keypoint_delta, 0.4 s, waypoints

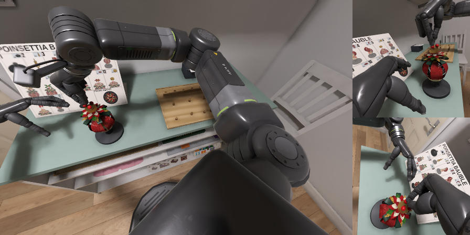R -285 298 269, -1 100 0, -95 -1 31, 0, tips 11 43 123, 18 48 125, 7 45 65, -10 42 58, -21 41 52. L -410 374 249, 66 74 8, -40 44 -80, 96, tips 15 12 123, 21 -106 124, 4 -106 125, -13 -107 122, -28 -104 102. Base. Head -43 49. Camera 1305, 6 80 60, 100 -7 0

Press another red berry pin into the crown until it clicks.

R501512500502500500502500500t507521491i504479490m500500501r500499501l500500500 L500501501500499499500499499 B500500500
